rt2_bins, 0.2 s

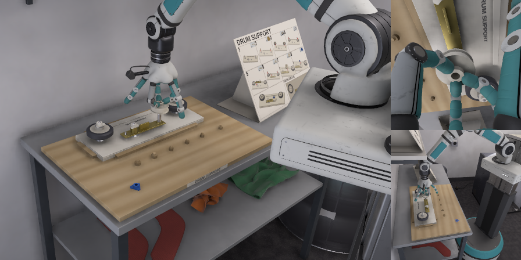R 614 -237 104, -1 0 -100, 0 -100 0, 18, tips 0 -18 132, 100 -32 140, 10 13 132, -10 14 132, -89 -29 145. Base. Camera 43 900 748, 32 -81 -50, -91 -40 7

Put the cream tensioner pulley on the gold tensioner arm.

0 128 128 125 128 128 128 249 128 128 128 128 128 128 128 128 128 128 128 128 128 128 128 128 128 128
